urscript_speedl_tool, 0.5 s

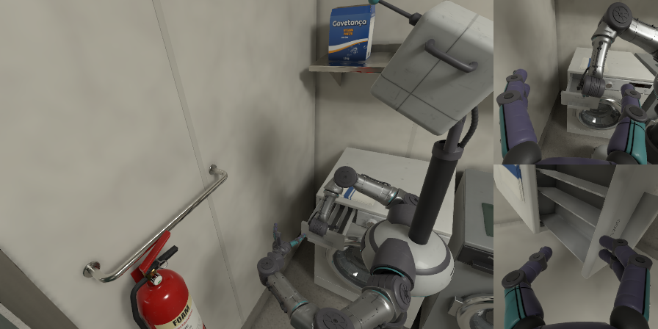R 236 917 849, 31 65 70, -14 76 -64, 44, tips 0 -28 96, 8 27 96, -8 27 97. L 55 678 606, 45 7 89, 89 3 -46, 83, tips 0 50 96, 8 -49 97, -8 -49 97. Camera 1803, -7 54 84, 99 13 0

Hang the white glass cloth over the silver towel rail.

speedl(in_tool([0.064, -0.155, 0.141, -0.19, -0.02, -0.70]), a=5) # right
rq_move(119) # right
set_thumb([0.000, 0.000, 0.000]) # right
set_index([0.000, 0.000, 0.000]) # right
set_middle([0.000, 0.000, 0.000]) # right
speedl(in_tool([0.000, 0.000, 0.000, 0.00, 0.00, 0.00]), a=5) # left
rq_move(0) # left
set_thumb([0.000, 0.000, 0.000]) # left
set_index([0.000, 0.000, 0.000]) # left
set_middle([0.000, 0.000, 0.000]) # left
